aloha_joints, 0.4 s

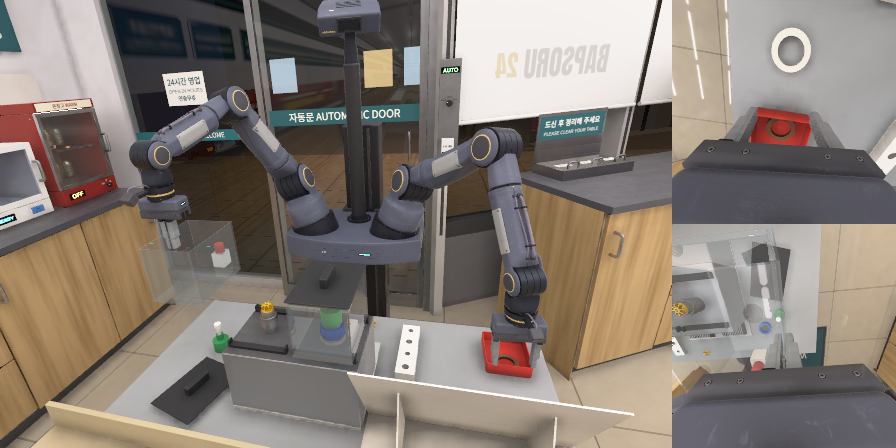R joints 2 28 -12 74 -14 75 -10, 525 -358 1097, 0 1 -100, 0 -100 -1, 4. L joints 33 51 -8 86 -18 32 -18, 442 474 789, 0 0 -100, 8 -100 0, 76. Torso joints 575. Base. Camera 1234 289 1460, -89 -27 -37, -26 96 -7
[0.579, 0.888, -0.132, 1.495, -0.319, 0.565, -0.315, 0.69, 0.039, 0.490, -0.212, 1.283, -0.243, 1.302, -0.172, 0.03, 0.575, 0.000, 0.000, 0.000]

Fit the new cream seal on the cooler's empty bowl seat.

[0.516, 1.021, -0.128, 1.188, -0.256, 0.752, -0.215, 0.69, 0.044, 0.487, -0.209, 1.281, -0.235, 1.306, -0.177, 0.00, 0.576, 0.000, 0.000, 0.000]
